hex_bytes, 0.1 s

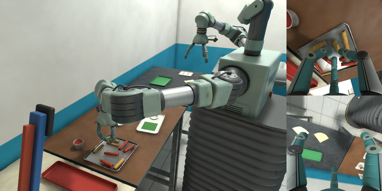R 358 356 1341, 0 100 0, -63 0 -78, 142, tips 0 -82 147, 71 41 147, -71 41 147. L -148 582 781, 0 100 0, 40 0 92, 16, tips 0 20 144, 12 -7 143, -12 -7 143. Base. Camera 628, 0 42 91, 100 -1 0

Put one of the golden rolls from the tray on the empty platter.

800800800800800800000800800800800800800800800800800800800800800800CC9800800800800800800800800800800800800
